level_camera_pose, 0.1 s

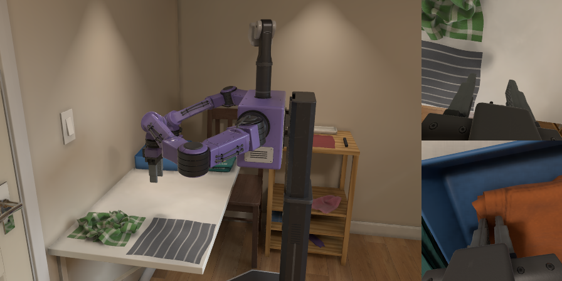R -196 710 1908, 0 100 0, -99 0 12, 14. L -210 583 1364, 0 100 0, 21 0 98, 51. Base. Camera 1526, 0 31 95, 100 0 0
R451677727500600500401500512014 L448646591500600500521500598051 B500500500

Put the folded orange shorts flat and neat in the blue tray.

R450678725
